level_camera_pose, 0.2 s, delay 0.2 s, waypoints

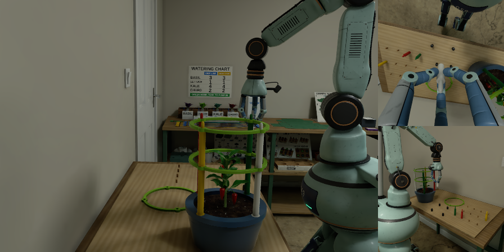R 231 192 1139, -1 100 1, -33 1 -94, 11, tips 0 -14 146, 12 7 146, -11 7 146. Base. Camera 1257, 0 19 98, 100 -2 0
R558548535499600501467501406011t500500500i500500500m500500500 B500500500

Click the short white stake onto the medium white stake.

R560535512500600500464500407000t500509496i489495494m510494494 B500499500
